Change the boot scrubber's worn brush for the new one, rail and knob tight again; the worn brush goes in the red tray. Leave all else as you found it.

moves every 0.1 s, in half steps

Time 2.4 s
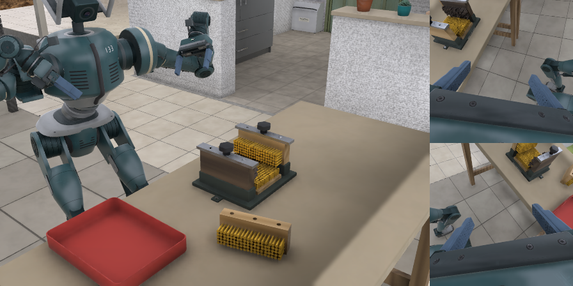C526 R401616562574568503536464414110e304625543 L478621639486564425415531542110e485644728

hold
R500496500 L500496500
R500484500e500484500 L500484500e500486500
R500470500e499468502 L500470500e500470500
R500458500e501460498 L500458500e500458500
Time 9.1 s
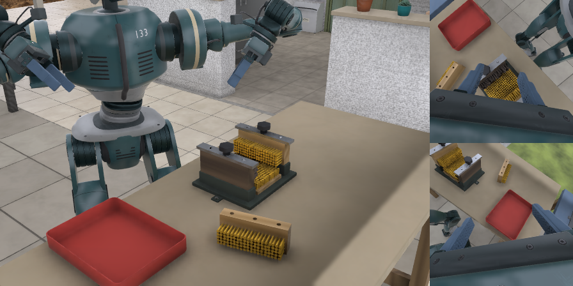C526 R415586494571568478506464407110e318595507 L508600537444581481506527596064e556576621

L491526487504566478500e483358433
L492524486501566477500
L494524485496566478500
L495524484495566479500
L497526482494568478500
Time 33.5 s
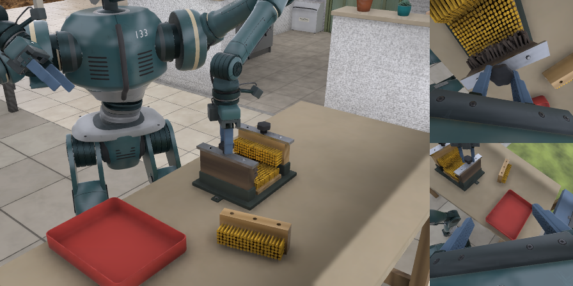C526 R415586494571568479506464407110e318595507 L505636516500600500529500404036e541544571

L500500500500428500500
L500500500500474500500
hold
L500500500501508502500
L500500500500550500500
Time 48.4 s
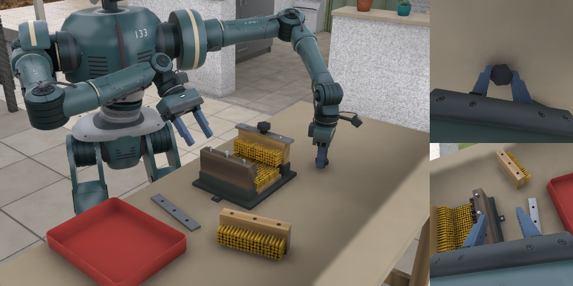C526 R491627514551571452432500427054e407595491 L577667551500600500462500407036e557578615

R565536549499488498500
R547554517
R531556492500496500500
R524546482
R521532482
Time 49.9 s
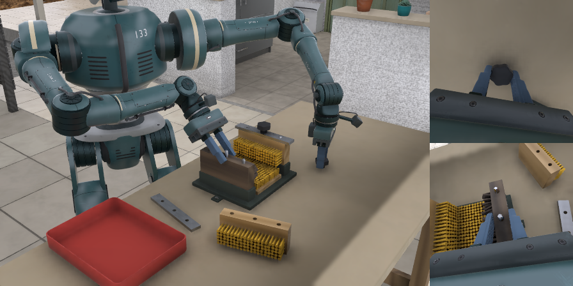C526 R506643516554571455436500423028e416602497 L577667551500600500462500407036e557578615

hold
hold
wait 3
L500506500500500500520
hold
hold
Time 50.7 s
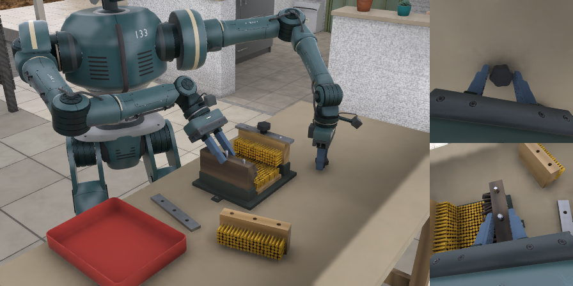C526 R506643516554571455436500423027e416602497 L577668551500600500462500407050e557577615

hold
hold
L500500500
R500490500 L500490500
R500470500e502478496 L500472500
R501446502 L498452497500502500500
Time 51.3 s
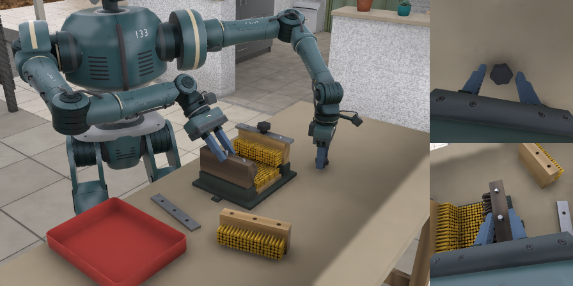C526 R506640516554571455436500423027e416600496 L577665551500600500462500407056e557579617

R501432502 L492438493500508500500
R500444500 L494446492500510500500
R500470500 L496474495
Le498504501
Le497522502
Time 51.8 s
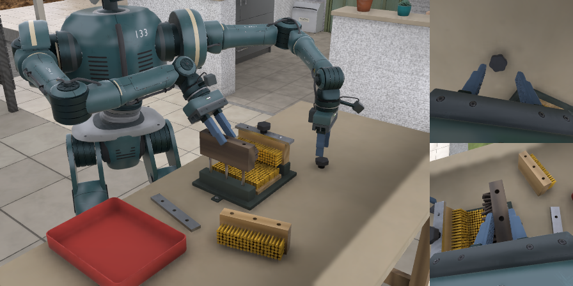C526 R506629516554571455437500423027e417594496 L576655550500600500458500409056e556586621

L500500500e497540502
Le494552505
Le493556500
L500500500e490558500
L499498498499500498497e488560497
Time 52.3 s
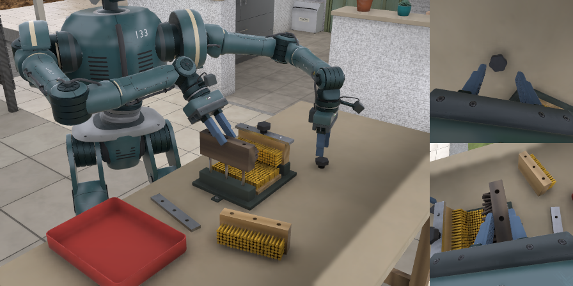C526 R506629517554571455437500423027e417594496 L576655550500600500458500409056e554600622

R500480500 L487490482499518498497e497530485
R500450500 L470476455499546498497e508506467
R489436491502502499500 L457472437499564496500e508518450
R472444478 L452482431498572497500
R451470456499504498500 L451488429496574498500
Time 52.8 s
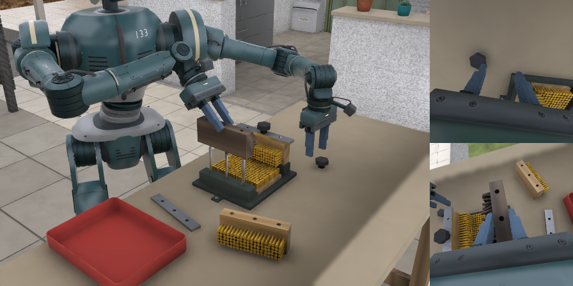C526 R504618514554571455436500423027e414589494 L568650538502600498424500435053e554608612

R436502443499506498500 L450490428495572496500
R426522435500506500500 L450490428495572496500e499518437
R422528433501506502500 L450490428494574499500e499510437
R422528433500506500500 L451490429496574501500e495510435
R423526432500506500500 L448490429496574501500e493502433
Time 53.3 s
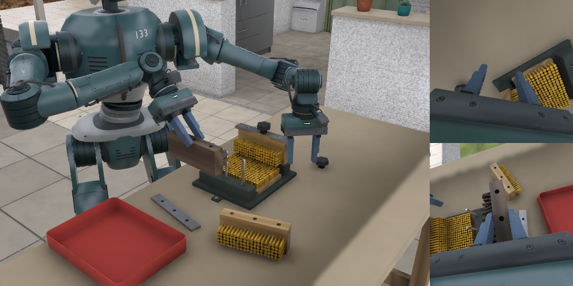C526 R486622499552571452432500426027e392593485 L556648521501600494400500491053e553613594

R425526434500506500500 L449490430496572501500e493496436
R425526434500506500500 L451490432496572501500
R423526432500506500500 L449492430496572501500
R423526432500506500500 L449492430496574501500
R423526435500506500500e407502511 L449490433497574502500e482486431
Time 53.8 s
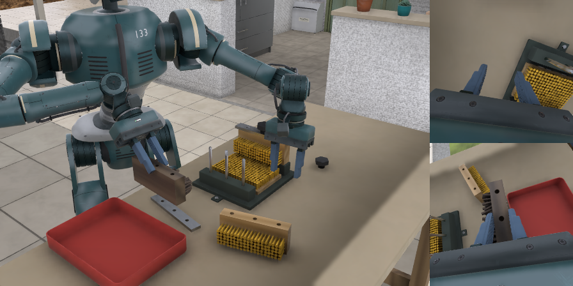C526 R464630479550571449428500430027e365597484 L541646500494600492421500561053e549613575

R422526433500506500500 L449490433498574504500e481476430
R423524432500506500500 L449490430498572504500
R426526435500506500500 L448490432497574502500
R442528451 L449490433497574502500
R463532470500504500500 L451490432498574504500
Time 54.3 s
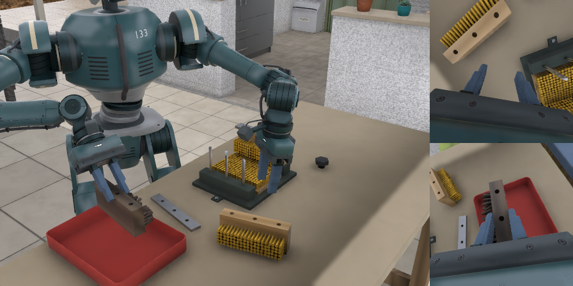C526 R444638462547571447425500434027e344597490 L527643482487599497478500597053e541607555

R485524486 L452490434499572506500
L452490434501572504500
R500500500 L460492445500562503500
L471494460498546501500
L484496477498526501500
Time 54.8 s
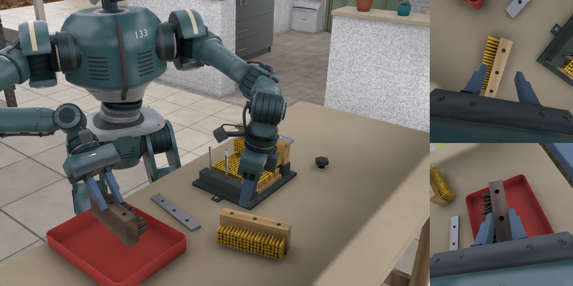C526 R442641461546571447424500435027e342599491 L515641466484598507535500594053e525598537

hold
L499500498500502500500
hold
hold
R500502500 L501502502
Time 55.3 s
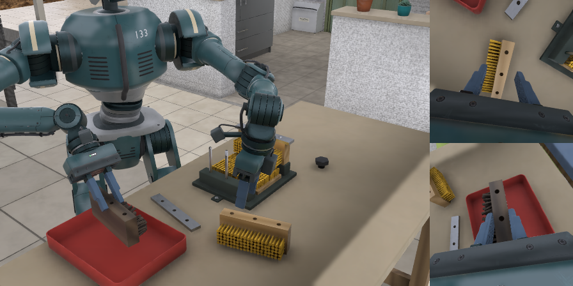C526 R443641461546571447424500435027e342599491 L514641465484598507540500592053e523597535

R500514500 L501516504
R501530502 L500534510
R498540501 L497546510500498500500
R498542501e502514503 L496550508
R500534500 L495544506
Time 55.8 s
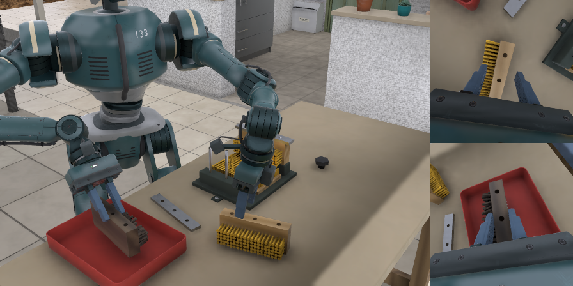C526 R442649461546571447424500435027e342602491 L514650467484598507539500592053e525602537

R500524500 L495536504
R501518502 L496528501
R500514500 L494522502
R500508500 L497512502
L500504500
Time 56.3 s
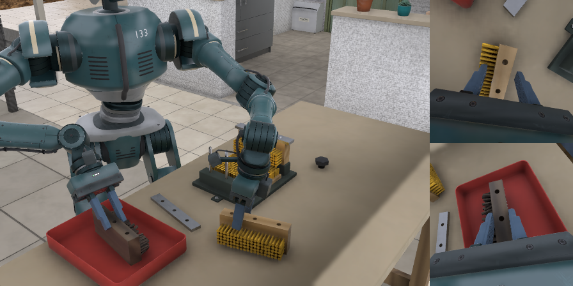C526 R443653461546571447424500435027e343604492 L513657468484598507539500592053e525606538

hold
L500500500500500500460
L500500500500500500460
L500500500500500500460
L500500500500500500460
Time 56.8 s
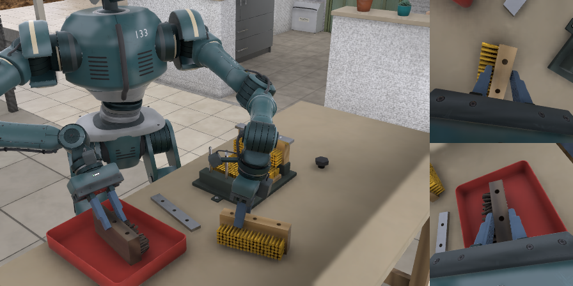C526 R443653461546571446424500435027e343604492 L513657467484598507539500592031e525606538

hold
hold
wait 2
L500480500
L500458500
L499432498500496500500
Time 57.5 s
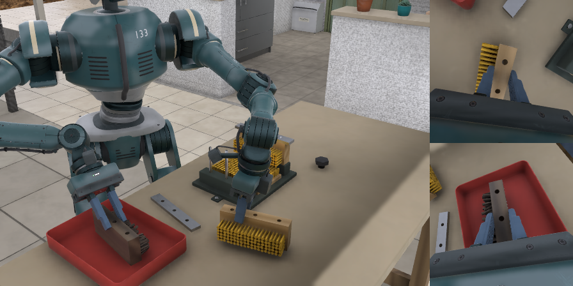C526 R443653461546571446424500435027e343604492 L513653468484598507539500592028e525604538

L498418501500492500500e506474498
L498408504499486498500e510470500
L496408508499480498500e519458506
L495410514500466500500e531440512
L491416519501452502500e536440523
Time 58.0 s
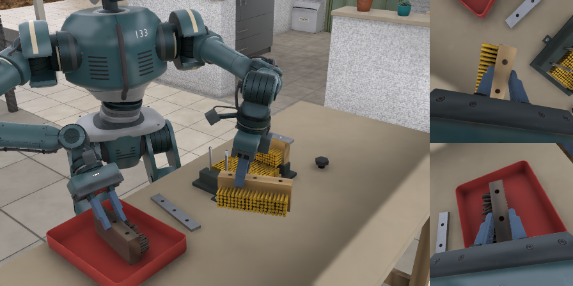C526 R443653461546571446424500435027e343604492 L512629469483599504522500598028e530593539

L489434523500440500500e540450531
L486452525500430500500e537466530
L486470525500426500500e532490534
L488482524498426501500
L489494525498428501500
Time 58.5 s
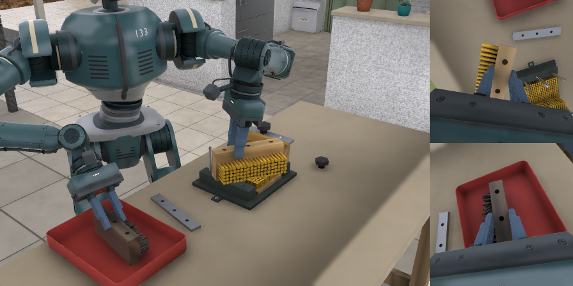C526 R443653461547570446424501435027e343604492 L509617476484598493461500592028e539586547

L489500525500426500500
L489500525500428500500
L489500525500428500500
L490500527500426500500
L490498527500426500500
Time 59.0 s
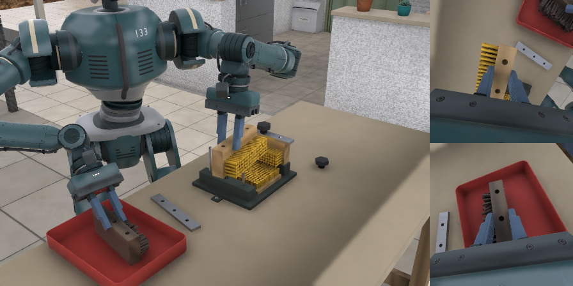C526 R443653461546570446424500435027e343604492 L506617483492598484411500546028e544588553

L490498527500428500500
L490500527501428502500
L490500527501426502500e508478507
Re500510500 L491500529500426500500e506474505
L491498529500426500500e502476503
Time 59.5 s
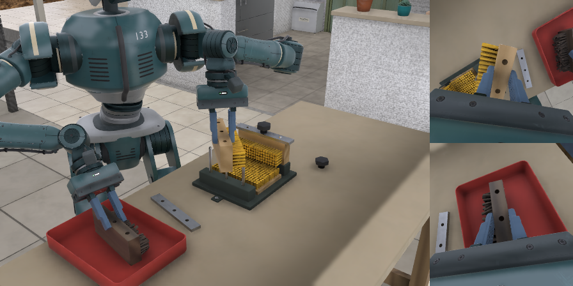C526 R443653461546570446424500435027e343605492 L503618490503598483402500480028e546586555

Re501496502 L490498530500426500500e500468500
L490500530502428499500e497458500
Re500498500 L491502529500432500500e496470501
L493512520500450500500
L497522512501470502500
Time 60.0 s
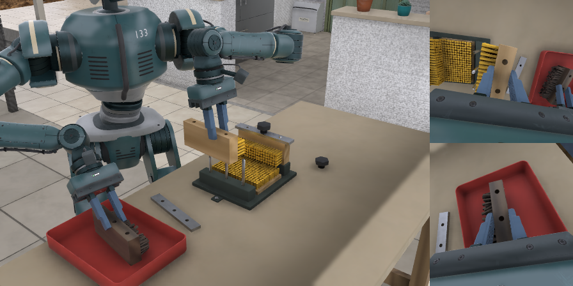C526 R443653461547570446424501435027e343604492 L500618498513598487431500427028e546579556

L499518506503486500500
L500504500
L499500498500500500500
hold
L502498503
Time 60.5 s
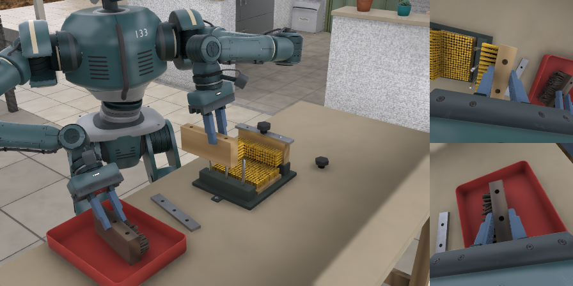C526 R443653461547570446424500435027e343604492 L500621498514598489436500423028e545580555

L513500518
L528502534
L540504548
L544504550503498500500
L535506541
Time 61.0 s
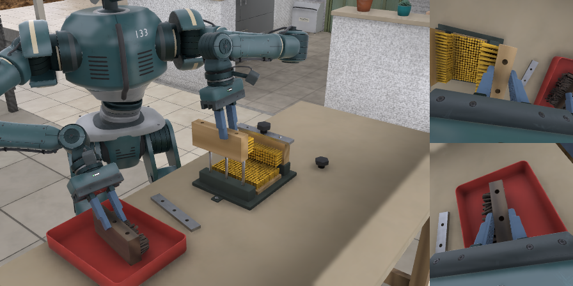C526 R443653461547570446424500435027e343604492 L508622507514598489436500423028e552581566

L523508528
L512512513500500500500
L505514504
L500510500
hold
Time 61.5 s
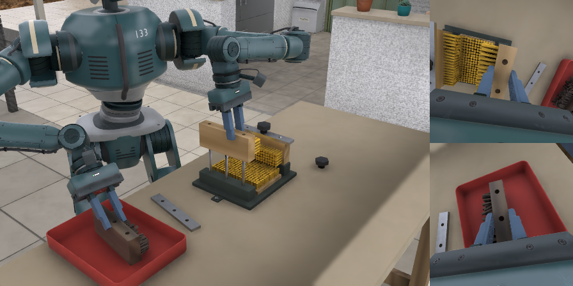C526 R443653461547570446424500435027e343604492 L511625511514598489436500423028e554583571

hold
hold
R498506501501500502520
hold
hold
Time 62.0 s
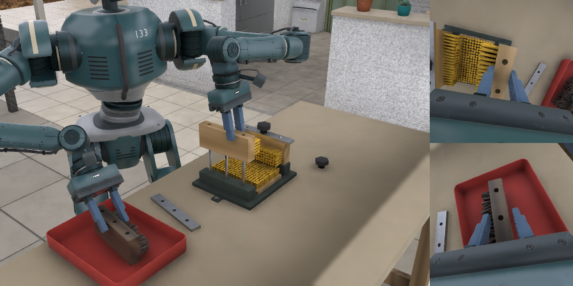C526 R443654461546571447424500435046e343604492 L511625511514598489436500423028e554583571

hold
hold
hold
R500490500 L500504500
R500474500 L500512500
R504460505500500500507 L498524501
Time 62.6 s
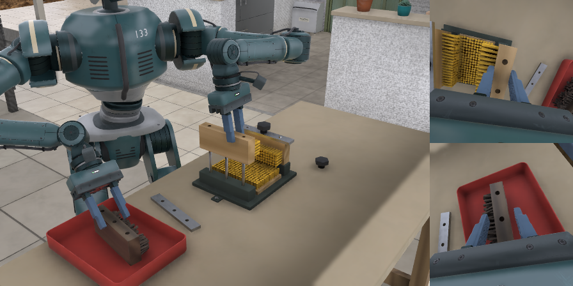C526 R443650461546571447424500435047e343603491 L511627511514598489436501423028e554584571

R508450514 L498534501
R521462536 L500546500
R536488563501502502500 L500554500
R547510582e564522483 L500554500
R551520587501502502500e575526485 L500546500
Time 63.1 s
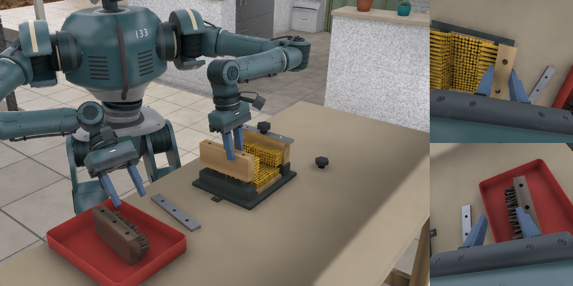C526 R451646475545572447424500435054e351604488 L511640511514598489437500423028e554589572

R550520585501502502500e582532490 L498536501
R550520590501502502500e588536495 L498526501
R549520588501504502500e590538501 L498514501
R547520585e590534508 L498506501
R538526569
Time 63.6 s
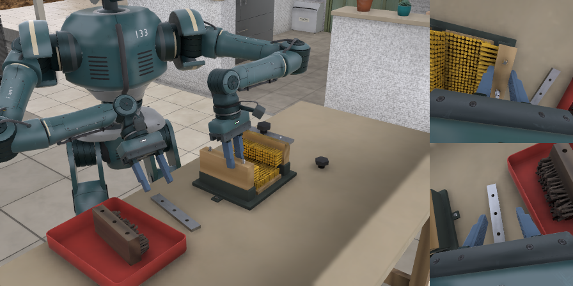C526 R464651499543573446422500437054e375613488 L511645511514598489437500423028e554591573

R523530538
R510526517503500500500
R502512506
R500504500500500500500
hold
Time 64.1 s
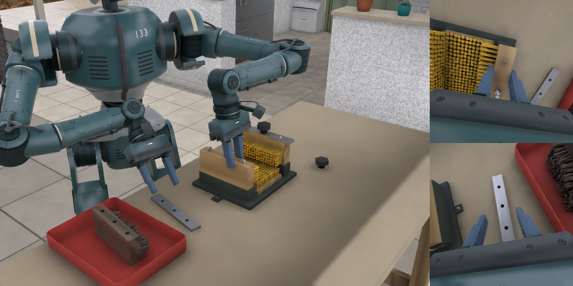C526 R466655502543573447422500438054e380617490 L511645511514598489437500423028e554591573

R500500500
L498504501500500500519
hold
hold
hold
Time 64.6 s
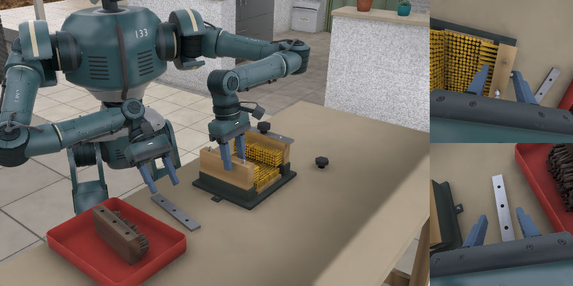C526 R466655502543573447422500438054e380617490 L511645512514598489437500423047e554591573

hold
hold
R502506493 L502490499
R511518485 L502474499
R516528478 L504458502500498500518
R520534473 L510448507500492500500
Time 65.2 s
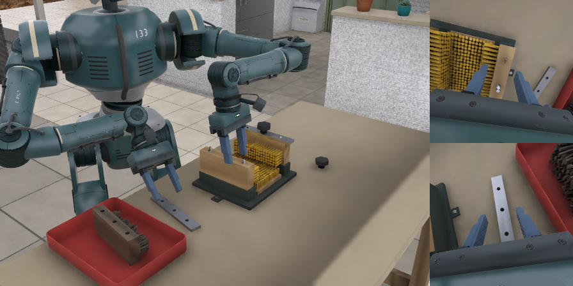C526 R469660499543573447422500438054e380618490 L512639512514598489438500422055e554590573

R518534474 L531454519501478502500e510474527
R516528481 L561472537504460505500
R514522485 L581490550504446505500
R511520487 L587500555502440506500
R507512490500500500460 L590502556502438506500
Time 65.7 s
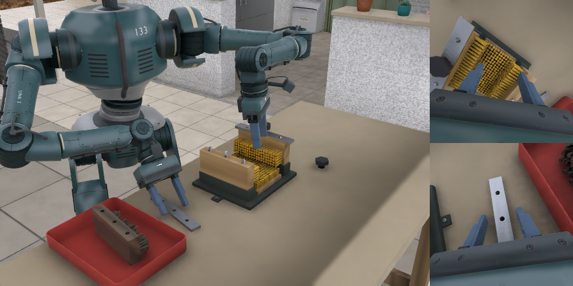C526 R472666494543573447422500438054e381619492 L530633523512599497476500403065e558586588

R502504496500500500460 L589504554502440506500
R502502499500500500460 L589504554500440507500
R500500500500500500460 L590502553500438507500
R501500502500500500466 L588504552500440507500
L586504551498440507500
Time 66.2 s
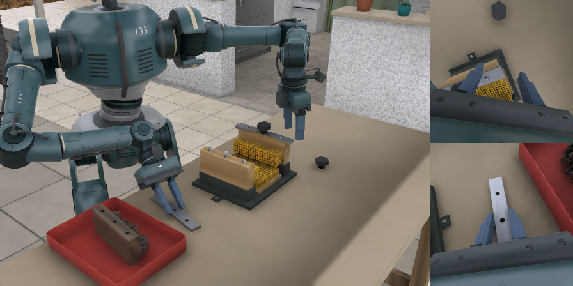C526 R473667494542573446422500438027e381619492 L554635538505600502532500405065e558584609

L586512551496440505500e489504560
L585526549496442505500
L575542542498450504500
L559554534497460502500
R499500498 L540568525498472501500
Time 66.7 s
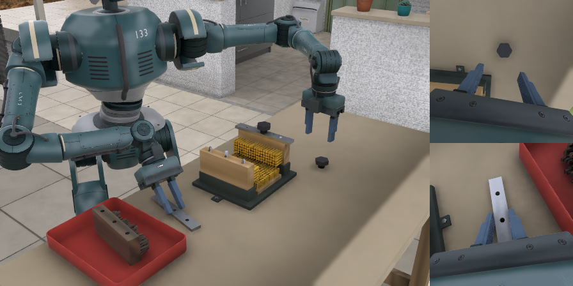C526 R473667494543573447422500438027e381620491 L574645550500600500572500430065e556584621

L527578517498482501500
L516574508500490500500
L507558502500496500500
L500536500
L500516500
